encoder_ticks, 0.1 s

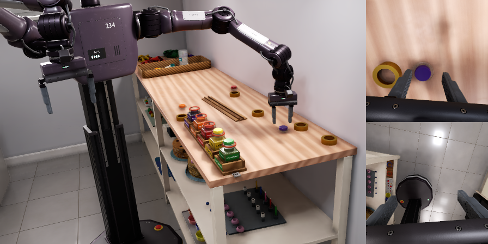R joints -40 140 52 108 -77 33 149, 463 -216 360, 0 0 -100, 0 -100 0, 110. L joints 85 71 -123 57 -57 19 49, 406 629 57, 0 -1 -100, -54 -84 1, 55. Torso joints 862. Base. Camera 1437 -388 639, -82 43 -36, 50 86 -10
1589,3639,2636,3273,1176,2426,3741,110,3019,2858,649,2692,1401,2260,2603,55,862,0,0,2048

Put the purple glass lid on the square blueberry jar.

1589,3638,2635,3273,1176,2426,3740,110,2999,2848,645,2656,1416,2281,2589,55,862,0,0,2048
